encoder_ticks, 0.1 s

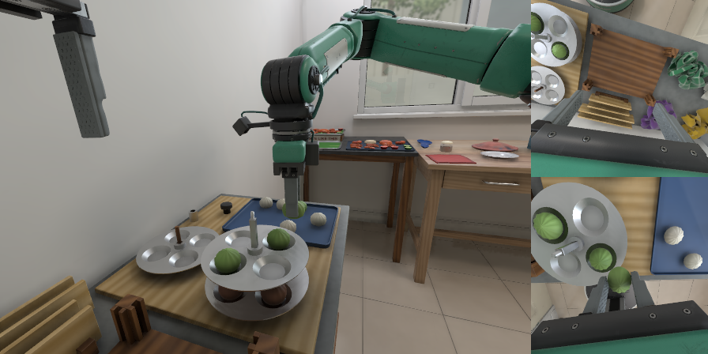R joints 113 30 -116 111 -76 71 70, 521 -106 975, -1 0 -100, 7 -100 0, 36. L joints 113 36 -97 85 -72 99 -131, 639 205 1152, 0 0 -100, 0 100 0, 110. Torso joints 612. Base. Camera 449 302 1164, 27 -91 -31, -96 -27 -5
3331,2395,734,3310,1187,2858,2842,36,3334,2455,949,3011,1226,3170,559,110,612,0,0,2048

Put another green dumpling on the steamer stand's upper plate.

3323,2319,762,3260,1211,2865,2868,35,3334,2455,949,3011,1227,3171,559,110,611,0,0,2048
